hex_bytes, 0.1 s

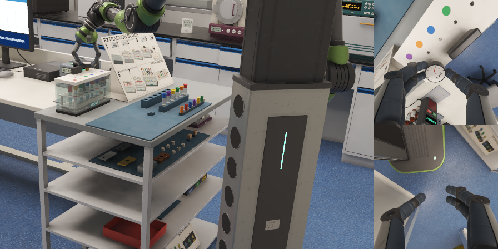R 410 722 1534, 0 100 0, -32 0 95, 39, tips 0 -29 145, 12 28 147, -12 28 147. L -392 407 1849, 0 100 0, -97 0 -25, 33, tips 0 26 145, 12 -24 146, -12 -25 147. Base. Camera 1435, 2 33 94, 100 -7 0

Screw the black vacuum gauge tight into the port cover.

800800800800800800AF88008008008008008008008008008008008008007F2A20DC9800800800800800800800800800800800800
